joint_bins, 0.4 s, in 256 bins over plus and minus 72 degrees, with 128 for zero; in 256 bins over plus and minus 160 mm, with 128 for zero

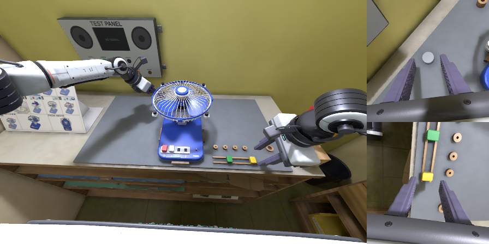R joints 105 70 -108 137 -98 80 -22, 351 -261 85, 16 0 -99, 99 -2 16, 46. L joints 94 32 -112 62 -61 39 -27, 699 155 75, 43 -44 -79, -71 -70 0, 49. Torso joints 352. Camera 148 3 487, 65 3 -76, 4 -100 0

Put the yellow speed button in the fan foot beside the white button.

123 127 126 127 122 124 128 91 128 128 128 128 128 128 128 97 128
